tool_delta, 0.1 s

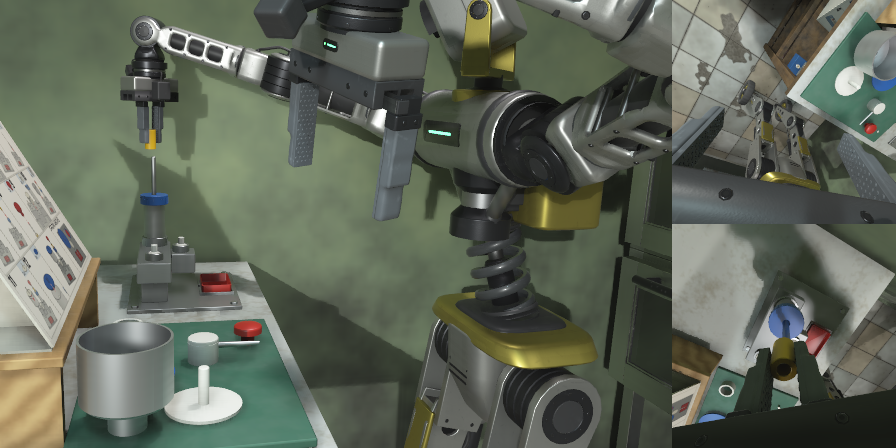R -379 99 1380, 0 100 0, 58 0 81, 21. L 7 65 544, -7 97 24, -59 -24 77, 110. Base. Camera 416, 1 19 98, 100 -4 0

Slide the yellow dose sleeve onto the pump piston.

R497500503500500500489 L500500500 B500500500
